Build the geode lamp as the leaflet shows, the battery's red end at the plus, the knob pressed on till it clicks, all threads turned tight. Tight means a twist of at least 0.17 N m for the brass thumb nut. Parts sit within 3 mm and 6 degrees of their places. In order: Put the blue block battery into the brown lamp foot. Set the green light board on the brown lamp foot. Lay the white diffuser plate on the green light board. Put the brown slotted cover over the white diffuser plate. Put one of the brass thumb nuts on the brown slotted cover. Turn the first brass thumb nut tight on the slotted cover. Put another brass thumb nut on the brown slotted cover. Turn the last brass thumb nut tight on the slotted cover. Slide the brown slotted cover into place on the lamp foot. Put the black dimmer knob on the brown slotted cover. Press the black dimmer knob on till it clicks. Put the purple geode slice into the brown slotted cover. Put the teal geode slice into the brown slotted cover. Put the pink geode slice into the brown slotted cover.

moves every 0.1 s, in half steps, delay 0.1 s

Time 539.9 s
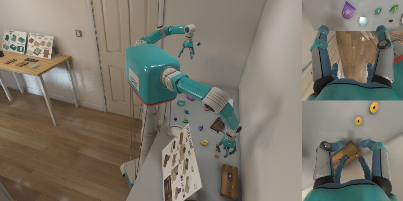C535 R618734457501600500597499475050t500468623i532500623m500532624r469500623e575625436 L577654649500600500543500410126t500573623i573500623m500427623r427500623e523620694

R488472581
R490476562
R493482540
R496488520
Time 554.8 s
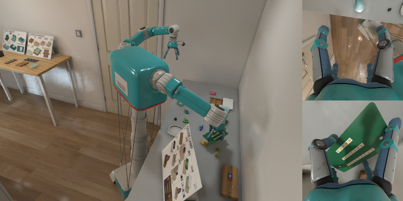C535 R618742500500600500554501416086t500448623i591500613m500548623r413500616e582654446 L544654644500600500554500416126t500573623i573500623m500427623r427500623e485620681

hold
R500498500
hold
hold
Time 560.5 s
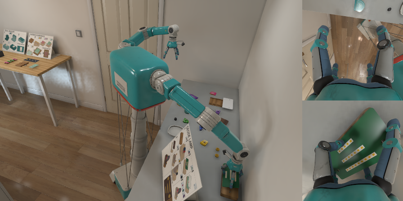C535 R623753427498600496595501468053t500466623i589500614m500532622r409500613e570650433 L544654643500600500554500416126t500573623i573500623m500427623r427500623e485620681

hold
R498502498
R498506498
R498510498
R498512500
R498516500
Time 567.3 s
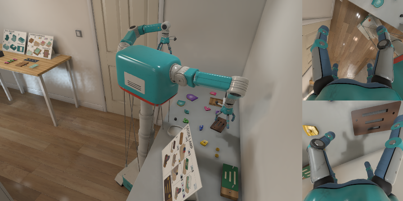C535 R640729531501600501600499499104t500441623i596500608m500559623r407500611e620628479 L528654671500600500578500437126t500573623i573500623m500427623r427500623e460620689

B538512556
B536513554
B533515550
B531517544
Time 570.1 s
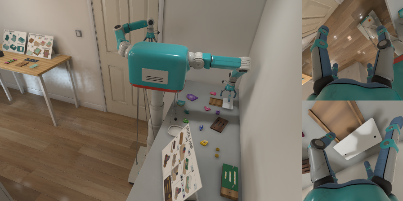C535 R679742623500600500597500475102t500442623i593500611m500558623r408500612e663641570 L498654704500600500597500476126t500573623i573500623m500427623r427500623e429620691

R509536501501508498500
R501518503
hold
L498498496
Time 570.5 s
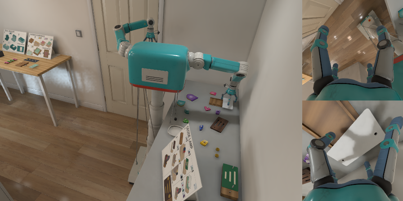C535 R682751622500600500594500465102t500442623i593500611m500558623r408500612e662649572 L499654704500600500597500475126t500573623i573500623m500427623r427500623e429620692

R500496500 L498498496
hold
hold
R498498499
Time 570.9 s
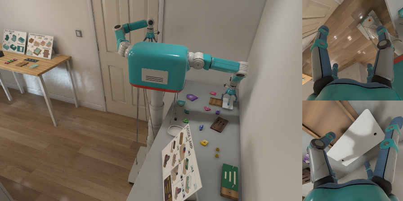C535 R683751623500600500594500465102t500442623i593500611m500558623r408500612e662649572 L498654704500600500597500475126t500573623i573500623m500427623r427500623e429620692

hold
hold
hold
R502510497
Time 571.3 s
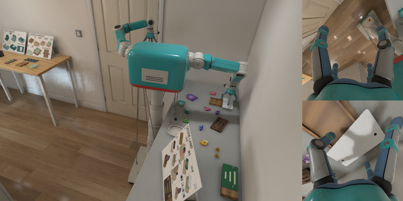C535 R682751623500600500594500465102t500442623i593500611m500558623r408500612e663649572 L498654704500600500597500475126t500573623i573500623m500427623r427500623e429620692

R503522495497498501500
R503532495
R504534498
R501528498
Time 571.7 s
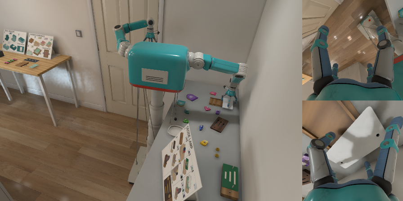C535 R683755622500600499594500466102t500442623i593500611m500558623r408500612e662653573 L498654704500600500597500475126t500573623i573500623m500427623r427500623e429620692

R498516499
R500506500
hold
hold
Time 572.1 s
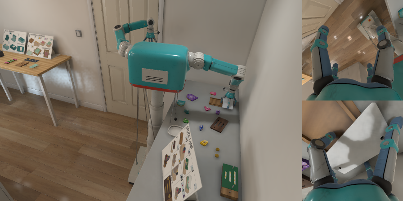C535 R683760622500600499594500466102t500442623i593500611m500558623r408500612e661657574 L498654704500600500597500475126t500573623i573500623m500427623r427500623e429620692

Rt500505500m500497500
Rt500506500m500496500
Rm500496500
Rm500496500
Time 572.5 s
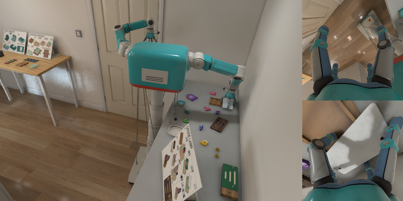C535 R683760622500600499594500466096t500446623i593500611m500556623r408500612e661657574 L498654704500600500597500475126t500573623i573500623m500427623r427500623e429620692

Rm500496500
Rt500501500m500496500
Rt500502500m500496500
Rt500503500m500496500
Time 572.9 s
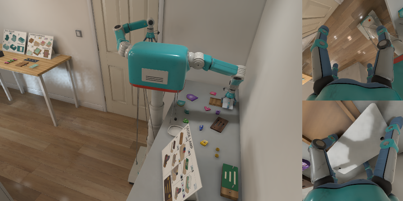C535 R683760622500600499594500466090t500448623i593500611m500551623r408500612e661657574 L498654704500600500597500475126t500573623i573500623m500427623r427500623e429620692

Rt500503500m500501500
Rt500501500i503500497m500497500
Rt500504500i501500499m500492500r499500499
Rt500503500i499500501r501500500
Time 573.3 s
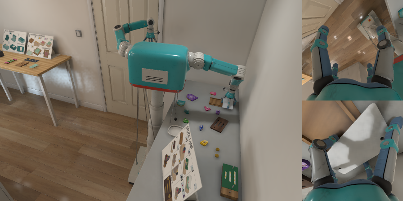C535 R683760622500600499594500466088t500450623i593500611m500551623r408500612e661657574 L498654704500600500597500475126t500573623i573500623m500427623r427500623e429620692

Rt500504500i498500502m500492500r502500501
Rt500505500i498500501r501500501
Ri498500501
R498496499i499500501
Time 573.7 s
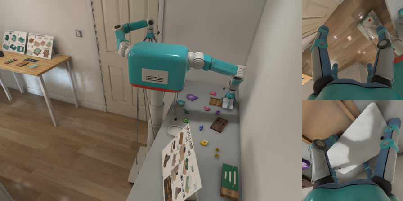C535 R683760622500600499594500466086t500449623i590500614m500549623r411500615e661657574 L498654704500600500597500475126t500573623i573500623m500427623r427500623e429620692

R498482499i495500503
R498464499
R496442500i498500502r501500500
R484432502i496500502r501500501
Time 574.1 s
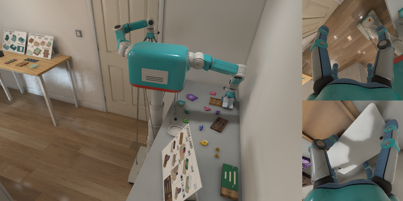C535 R683756622500600499594500466086t500449623i587500616m500549623r410500614e662654573 L499654704500600500597500475126t500573623i573500623m500427623r427500623e429620692

R456452512
R427482522500500500500i498500501r503500502
R412498529i498500501r502500501
R412502529
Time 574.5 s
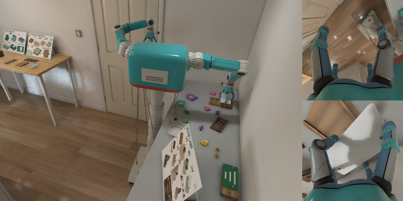C535 R674747625500600499594499466086t500449623i584500617m500549623r410500614e663646572 L498654704500600500597500475126t500573623i573500623m500427623r427500623e429620692

R417500525502500501500r504500502
R428494523r506500504
R446490517
R465490510
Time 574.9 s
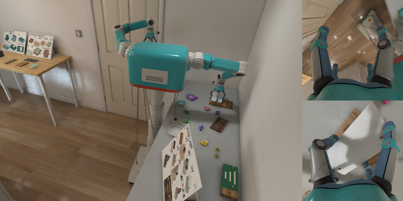C535 R656748631500600500594500466086t500449623i584500617m500549623r411500614e663649574 L499654704500600500597500475126t500573623i573500623m500427623r427500623e429620692

R482492505
R494496501
hold
hold
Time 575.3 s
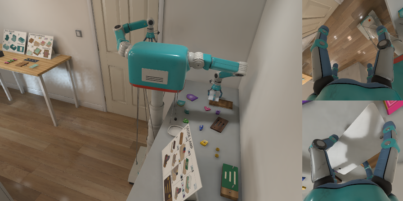C535 R651747633500600500594500466086t500449623i584500617m500549623r411500614e663650575 L499654704500600500597500475126t500573623i573500623m500427623r427500623e429620692

hold
B496500498
B486500490
B472500480
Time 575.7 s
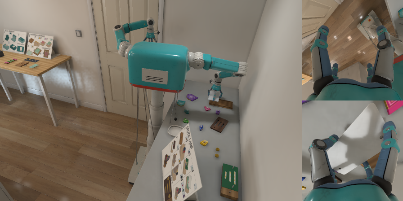C535 R651747632500600500594500465086t500449623i584500617m500549623r411500614e662650574 L499655704500600500597500475126t500573623i573500623m500427623r427500623e429620691

B459500473
R497494489 L497492486 B449500467
B445499460
R500498500 B444499457
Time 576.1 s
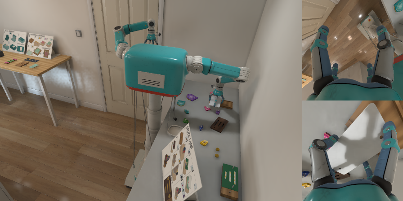C535 R648747606500600500591500459086t500449623i584500617m500549623r411500614e655650548 L501654688500600500595500469126t500573623i573500623m500427623r427500623e431620681

L503500504 B449498455
B458498459
R499496502 B470497463
B485497471
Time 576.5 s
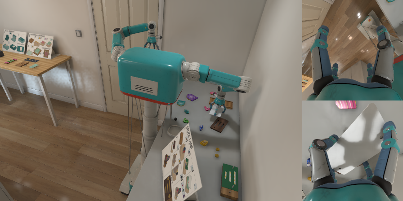C535 R642747574500600500588500452086t500449623i584500617m500549623r411500614e645650516 L502654668500600500592500461126t500573623i573500623m500427623r427500623e432620667

R504500506 B495497476
L503502508 B499498477
B500498469
B500497460
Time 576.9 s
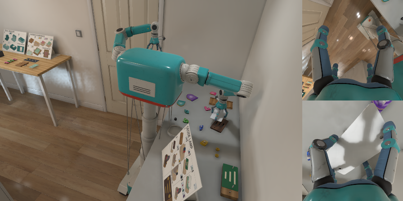C535 R642747562500600500584500446086t500449623i584500617m500549623r411500614e640650503 L509655666500600500589500455126t500573623i573500623m500427623r427500623e438620668

L498494493 B499495451
B499494442
R500498500 B500493431
B500492426
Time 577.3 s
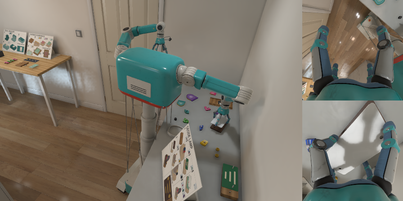C535 R641747542500600500576500435086t500449623i584500617m500549623r411500614e631650485 L523654663500600500582500443126t500573623i573500623m500427623r427500623e453620676

L500498498 B500490425
B500487425
B500485425
B501483428
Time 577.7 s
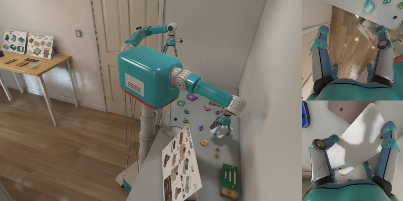C535 R633747513500600500560500420086t500449623i584500617m500549623r411500614e611650459 L545654656500600500568500427126t500573623i573500623m500427623r427500623e480620684

B502481432
R500498498 B503478444
B503476457
R502498502 L498498500 B503475471
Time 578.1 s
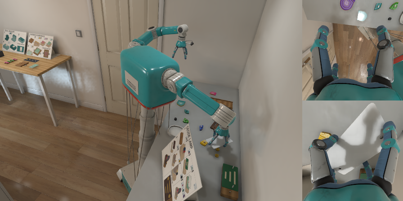C535 R621747487500600500542500409086t500449623i584500617m500549623r411500614e589650439 L564654646500600500551500414126t500573623i573500623m500427623r427500623e507620686

B502474484
B501473492
hold
R498496499
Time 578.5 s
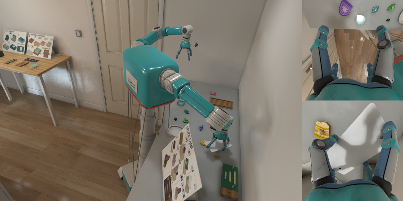C535 R618747481500600500537500407086t500449623i584500617m500549623r411500614e582650435 L570655643500600500546500411126t500573623i573500623m500427623r427500623e515620686

hold
hold
R498496501
L496496499
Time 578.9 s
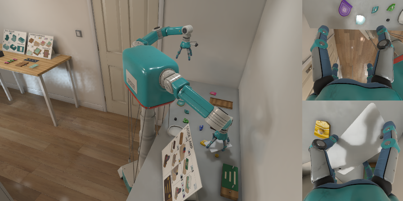C535 R618747481500600500536500407086t500449623i584500617m500549623r411500614e582650434 L571654643500600500546500411126t500573623i573500623m500427623r427500623e515620686

hold
hold
hold
R499494484500494500500 B500500500
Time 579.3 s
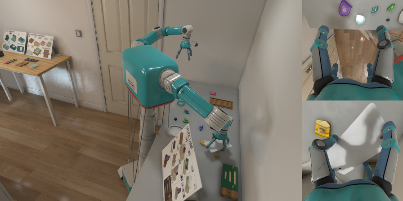C535 R618747481500600500536500407086t500449623i584500617m500549623r411500614e582650434 L570654643500600500545500411126t500573623i573500623m500427623r427500623e516620687

R500490465500486500500
R503486443500478500500
R503484431500470500500
R506480417500464500500
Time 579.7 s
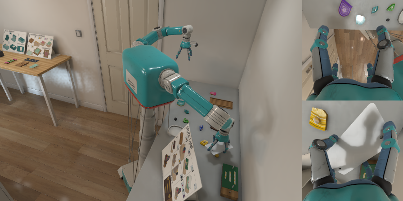C535 R618745473500600500545500411086t500449623i584500617m500549623r411500614e580646432 L570654643500600500545500411126t500573623i573500623m500427623r427500623e516620686

R505480409500462500500
R506478405500460500500
R506478405498460501500
R506478405498460499500
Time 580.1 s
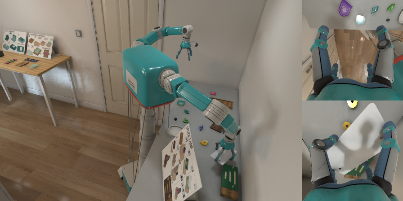C535 R619741454499600500568500427086t500449623i584500617m500549623r411500614e576635429 L571654643500600500545500411126t500573623i573500623m500427623r427500623e516620687

R506480405499458498500
R506482405500458500500
R505488407498460501500
R502512427498470501500
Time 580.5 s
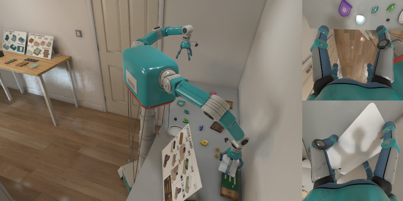C535 R621737433500600499587500451086t500449623i584500617m500549623r411500614e573630428 L571654643500600500545500411126t500573623i573500623m500427623r427500623e516620687

R502536449500478500500
R501542475500488500500
R500534492
R499516498
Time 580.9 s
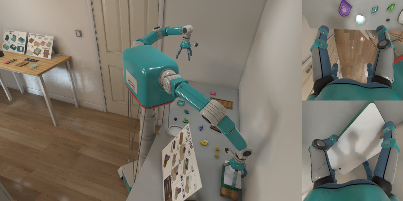C535 R622744422499600499594501466086t500449623i584500617m500549623r411500614e573637427 L571654643500600500545500411126t500573623i573500623m500427623r427500623e516620687

hold
hold
R498498501
hold
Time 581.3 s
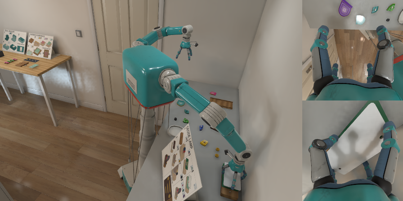C535 R622746421499600499594500466086t500449623i584500617m500549623r411500614e573639427 L571654643500600500545500411126t500573623i573500623m500427623r427500623e516620687

R498496501500498500500
hold
hold
R500498500
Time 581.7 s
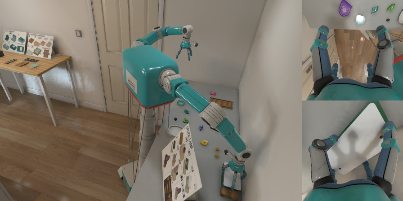C535 R622746422499600499594500467086t500449623i584500617m500549623r411500614e573639427 L571654643500600500545500411126t500573623i573500623m500427623r427500623e516620687

R501500504
R500500508502500499500
R500500508504500499500
R500500506
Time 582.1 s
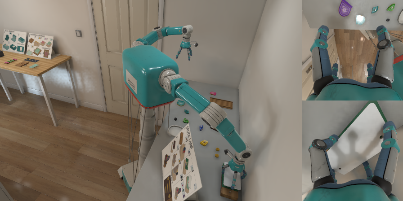C535 R622746423499600499594500467086t500449623i584500617m500549623r411500614e573639428 L571654643500600500545500411126t500573623i573500623m500427623r427500623e516620687

R500500508502500499500
R503500510502500499500
R502500508502500499500
R500500508502500499500
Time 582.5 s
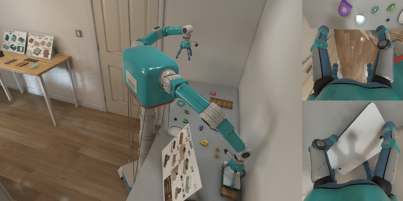C535 R622747424500600501594501467086t500449623i584500617m500549623r411500614e573640428 L571654643500600500545500411126t500573623i573500623m500427623r427500623e516620687

R500500508504500499500
R500500506
R499500502
R501502502
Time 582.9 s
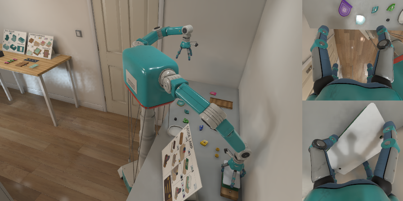C535 R623748426500600503595501467086t500449623i584500617m500549623r411500614e573641428 L571654643500600500545500411126t500573623i573500623m500427623r427500623e516620687

R500504500
R498504499
R498504499
R499504498
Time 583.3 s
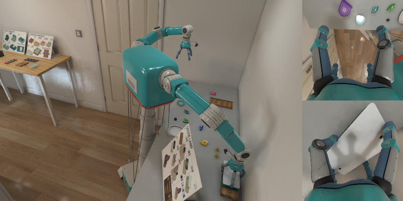C535 R623749426500600503595501467086t500449623i584500617m500549623r411500614e573642428 L571654643500600500545500411126t500573623i573500623m500427623r427500623e516620687

R500504500
R498504501
R498506501
R500506500
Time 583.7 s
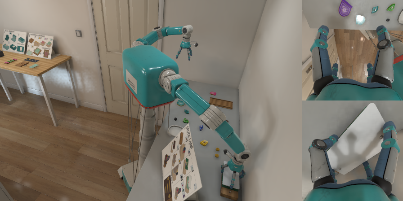C535 R623750426500600503595501467086t500449623i584500617m500549623r411500614e573644428 L571654643500600500545500411126t500573623i573500623m500427623r427500623e516620687

R499506498
R499506498
R498506501
R498506501
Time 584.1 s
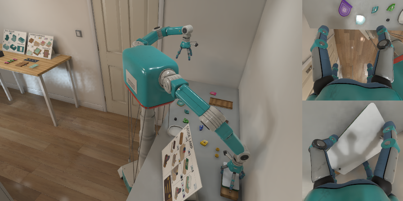C535 R623753426500600503594501467086t500449623i584500617m500549623r411500614e573646428 L571654643500600500545500411126t500573623i573500623m500427623r427500623e516620687

R498506501
R500504500
hold
hold
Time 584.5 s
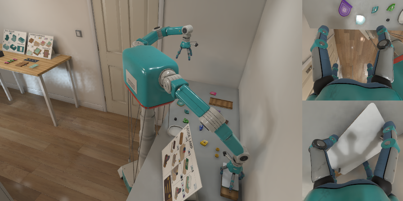C535 R623754426500600503595501467086t500449623i584500617m500549623r411500614e574647429 L571654643500600500545500411126t500573623i573500623m500427623r427500623e516620687

hold
R498498499t500503500i499500500m500496500r503500502
Rt500499500i501500500m500499500r501500500
Rt500498500i500500501m500502500r501500500
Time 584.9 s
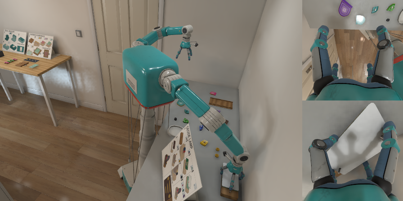C535 R623755426500600503595501467086t500449623i584500617m500549623r411500614e574648429 L571654643500600500545500411126t500573623i573500623m500427623r427500623e516620687

Rt500497500i499500500m500503500r500500501
Rt500497500i499500500m500504500
Rt500494500i503500498m500507500r498500499
Ri508500495r496500497
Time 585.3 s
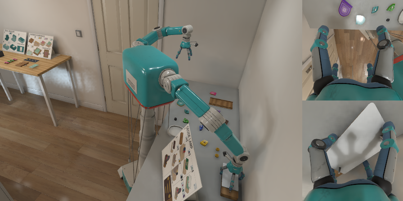C535 R623755426500600503595501467092t500446623i583500618m500552624r410500614e574648429 L571654643500600500545500411126t500573623i573500623m500427623r427500623e516620687

Ri509500494m500505500r495500496
Ri508500494r495500496
Rr497500497
Ri503500497r498500498
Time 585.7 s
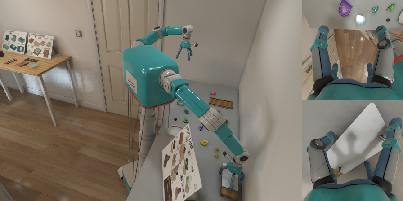C535 R623755426500600503595501467103t500442623i592500612m500558624r406500611e574648429 L571654643500600500545500411126t500573623i573500623m500427623r427500623e516620687

Ri502500498r498500498
Rr497500497
hold
hold
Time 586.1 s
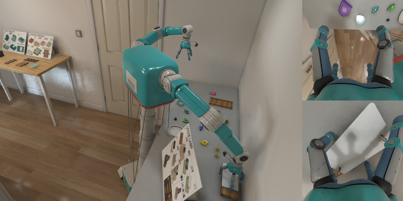C535 R623755426500600503595501467104t500441623i595500609m500559624r406500611e574648429 L571654643500600500545500411126t500573623i573500623m500427623r427500623e516620687

R500480500r498500498
R499458502m500501500
R499438511t500505500i499500501m500495500r499500499
R503430524500502500500t500501500i501500500m500499500r497500497
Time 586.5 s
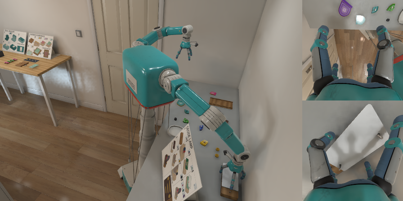C535 R623750426500600503595501467104t500441623i596500609m500559624r406500611e573644428 L571654643500600500545500411126t500573623i573500623m500427623r427500623e516620687

R508440556500504500500t500503500i499500501m500496500r498500498
R514458585500506500500t500498500i500500499m500501500
R516480599501508502500
R517492603501508502500i503500497r498500498
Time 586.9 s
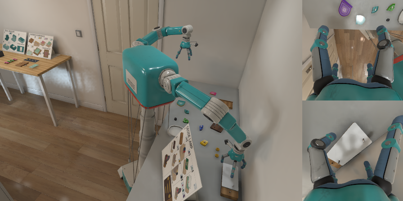C535 R625738438501600503594500465098t500444623i594500610m500556624r407500612e574633429 L570654643500600500545500411126t500573623i573500623m500427623r427500623e516620687

R515498606500508500500i503500497
R515500604500508500500r498500498
R515500604500508500500r495500496
R517500605500508500500
